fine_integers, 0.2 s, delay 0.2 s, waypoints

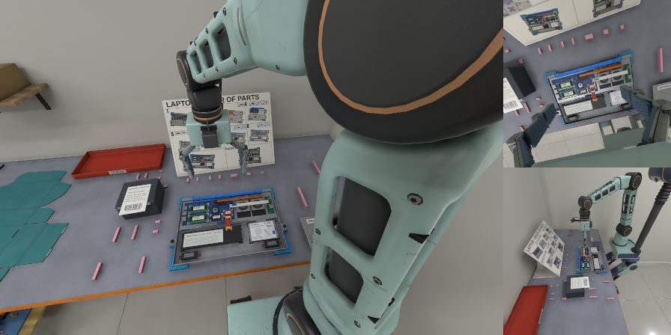R 399 166 990, 0 0 -100, 1 -100 0, 135. Base. Camera 1 123 1383, 71 -10 -69, -14 -99 0
39908,16613,98974,-31412,-181,9,13466,0,0,0

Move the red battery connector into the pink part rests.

39012,16428,98966,-31239,-3312,8,7778,26,-5,-1
